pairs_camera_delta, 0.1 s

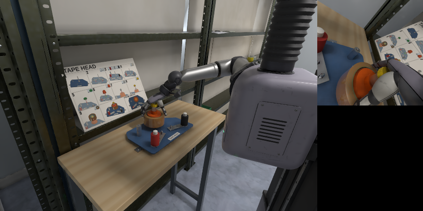R -23 44 833, -3 94 35, -100 0 -8, 81, tips 13 -18 100, 17 92 103, 3 93 104, -11 90 102. Base. Camera 1370, 2 -91 -41

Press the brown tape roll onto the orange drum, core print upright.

position x=+1 y=+13 z=+4 rotation rx=-0.4 ry=+0.2 rz=-0.3 thumb thumb_x=-3 thumb_y=+26 thumb_z=+4 index index_x=-2 index_y=-22 index_z=+4 middle middle_x=+1 middle_y=-12 middle_z=+2 ring ring_x=+2 ring_y=-11 ring_z=+2 | base forward=+0 left=+0 turn_left=+0.0
